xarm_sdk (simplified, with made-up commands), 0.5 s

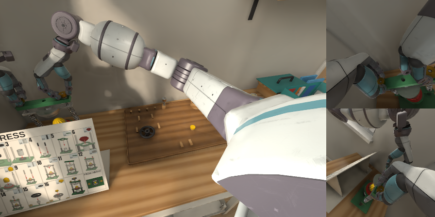R 797 -197 296, -1 -1 -100, 44 90 -1, 19, tips 21 40 153, 34 77 154, 9 81 154. L 885 -73 297, 0 1 -100, -96 28 0, 19, tips 23 -36 153, 34 -76 154, 9 -76 154. Base. Head -52 42. Camera 180 -66 638, 46 -59 -66, -79 -62 0
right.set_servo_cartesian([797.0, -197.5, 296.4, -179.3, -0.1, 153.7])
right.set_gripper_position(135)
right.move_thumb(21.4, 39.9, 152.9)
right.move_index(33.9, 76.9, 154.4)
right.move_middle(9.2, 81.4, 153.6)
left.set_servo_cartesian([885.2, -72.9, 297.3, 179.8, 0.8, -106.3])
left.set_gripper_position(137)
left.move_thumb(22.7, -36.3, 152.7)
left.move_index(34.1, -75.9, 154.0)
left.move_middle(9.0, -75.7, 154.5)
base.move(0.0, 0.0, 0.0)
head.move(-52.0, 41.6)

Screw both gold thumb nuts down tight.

right.set_servo_cartesian([797.3, -194.8, 296.4, -179.6, 0.0, 105.0])
right.set_gripper_position(27)
right.move_thumb(23.4, 61.9, 145.9)
right.move_index(31.9, 66.9, 151.4)
right.move_middle(8.2, 72.4, 150.6)
left.set_servo_cartesian([884.8, -73.4, 297.2, 179.9, 0.2, -156.0])
left.set_gripper_position(26)
left.move_thumb(22.7, -58.3, 146.8)
left.move_index(32.0, -65.9, 151.0)
left.move_middle(8.0, -63.7, 149.5)
base.move(0.0, -0.1, 0.0)
